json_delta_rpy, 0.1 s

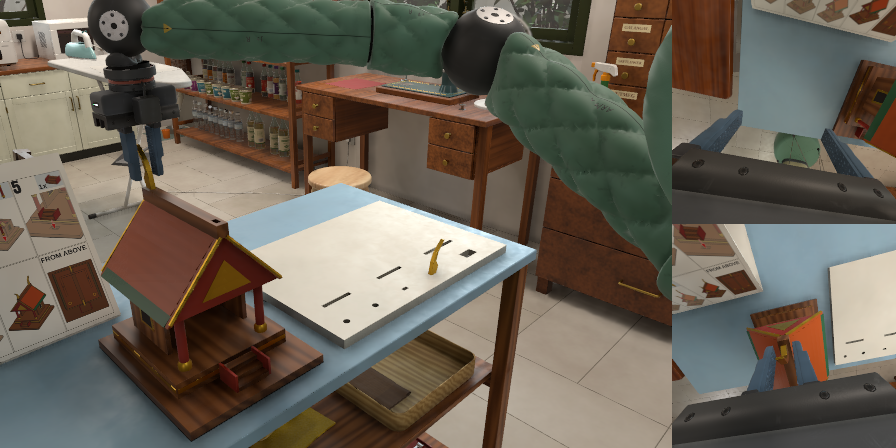R 891 -10 276, -2 0 -100, 4 -100 0, 24. L 756 326 277, 0 0 -100, 0 -100 0, 110. Camera 89 321 548, 68 -61 -41, -67 -74 -1

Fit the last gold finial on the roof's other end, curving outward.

{"right": {"position": {"x": 0.1, "y": -0.2, "z": 17.5}}}
